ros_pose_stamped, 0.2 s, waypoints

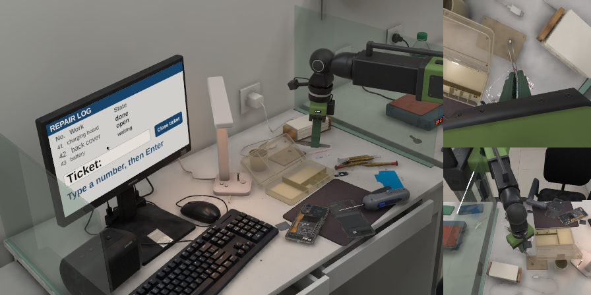R 289 -645 41, 4 -5 -100, -77 -64 0, 6. Camera 1571 524 1010, -54 -68 -49, -76 65 -5
pose: {position: {x: 0.2886, y: -0.6451, z: 0.0411}, orientation: {x: 0.905, y: -0.423, z: 0.029, w: 0.016}}
gripper: {position: 0.0061}

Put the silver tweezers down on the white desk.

pose: {position: {x: 0.2879, y: -0.6442, z: 0.0415}, orientation: {x: 0.905, y: -0.423, z: 0.026, w: 0.022}}
gripper: {position: 0.0079}
